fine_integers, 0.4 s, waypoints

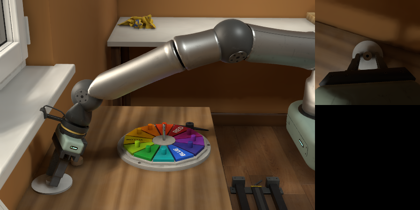R 783 241 22, 41 17 -90, 39 -92 0, 46. Base. Camera 500 1226 603, 2 -93 -37, -100 -3 0
78327,24075,2243,-29172,-5872,-6764,4565,0,0,0

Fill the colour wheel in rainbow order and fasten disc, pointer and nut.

78383,24096,2246,-29170,-5872,-6765,136,-1,-3,0
